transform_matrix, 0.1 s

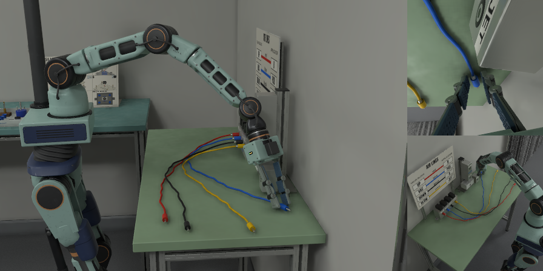R 646 -430 885, 21 -46 -86, 91 42 0, 28. Base. Camera 225 -1653 1469, 15 94 -29, 99 -16 -1
matrix: -0.360 0.908 0.215 0.646 0.783 0.419 -0.459 -0.430 -0.507 0.003 -0.862 0.885; gripper: 0.028
base: 0.000 0.000 0.000

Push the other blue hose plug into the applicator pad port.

matrix: -0.361 0.907 0.216 0.646 0.784 0.420 -0.457 -0.430 -0.506 0.004 -0.863 0.884; gripper: 0.000
